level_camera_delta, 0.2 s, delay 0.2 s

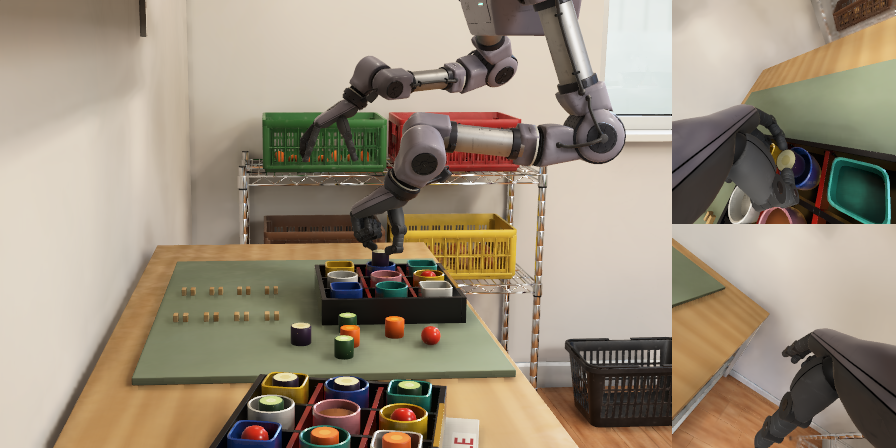R -14 288 2244, 0 100 0, -100 0 -7, 96, tips 15 -12 123, 26 105 124, 5 106 125, -16 106 122, -40 102 103. L 80 393 1672, 0 100 0, 76 0 -65, 15, tips 16 -25 109, 22 -64 110, 5 -45 64, -12 -42 56, -28 -40 51. Base. Camera 478, 0 20 98, 100 0 0

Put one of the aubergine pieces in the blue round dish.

R500500500 L500518500500500500485t501495498i500506497m500500500r500500501l500500501 B500500500
